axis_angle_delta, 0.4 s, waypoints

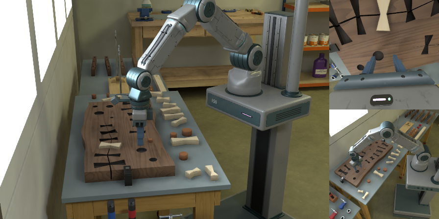R 639 67 78, -1 -1 -100, -57 -82 1, 50. Base. Camera 1357 1238 723, -54 -76 -36, -82 58 0

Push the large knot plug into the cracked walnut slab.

position: -12.0 9.7 -1.8; rotation: 0.04 0.01 1.00 8.1
base: 0.0 0.0 0.0
